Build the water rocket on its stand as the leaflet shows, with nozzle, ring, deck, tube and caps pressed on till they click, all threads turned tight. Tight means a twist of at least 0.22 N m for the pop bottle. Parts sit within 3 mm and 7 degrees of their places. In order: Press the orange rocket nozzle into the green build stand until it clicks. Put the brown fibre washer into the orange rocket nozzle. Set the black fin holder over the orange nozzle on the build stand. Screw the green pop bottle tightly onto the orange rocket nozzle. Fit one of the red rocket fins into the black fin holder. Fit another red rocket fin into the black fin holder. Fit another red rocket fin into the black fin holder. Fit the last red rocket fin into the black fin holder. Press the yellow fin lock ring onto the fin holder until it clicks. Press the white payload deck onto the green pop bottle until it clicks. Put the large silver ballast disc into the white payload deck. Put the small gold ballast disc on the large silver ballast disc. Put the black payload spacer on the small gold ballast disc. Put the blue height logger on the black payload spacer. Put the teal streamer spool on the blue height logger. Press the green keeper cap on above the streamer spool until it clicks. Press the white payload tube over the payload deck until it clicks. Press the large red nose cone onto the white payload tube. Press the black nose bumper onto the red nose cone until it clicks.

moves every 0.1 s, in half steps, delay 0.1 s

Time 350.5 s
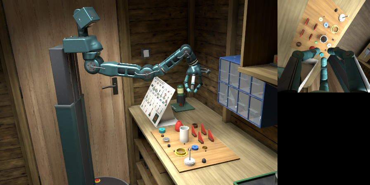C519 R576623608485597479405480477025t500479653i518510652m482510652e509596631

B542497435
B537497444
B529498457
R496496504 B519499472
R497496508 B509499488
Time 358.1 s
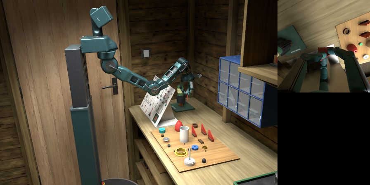C519 R580652692501600498443499418007t500500648i519511652m488507649e517631663

B501499551
R502500496 B501499541
B501499529
B501499517
R500498496502502500500
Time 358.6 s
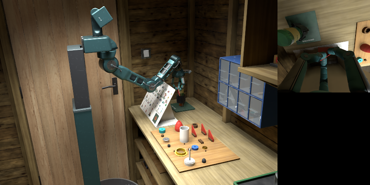C519 R569652717501600498459498409007t500500647i519511652m488507649e512631678

hold
hold
hold
hold
R515508515502504500500 B500500500
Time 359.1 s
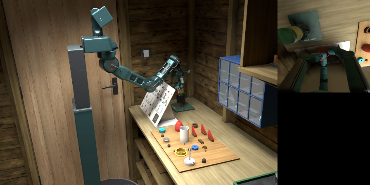C519 R568652718501600499459499409007t500500647i519511652m488507649e511631679

R535516533502510500500
R552526550502514498500
R561536559504516498500
R552534550502514496500
R535526535500512496500
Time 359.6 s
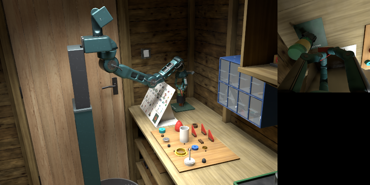C519 R578657728501600500451501413007t500500647i519511652m488507649e515623683

R519514518
hold
R500500500502500498500
hold
R500500498
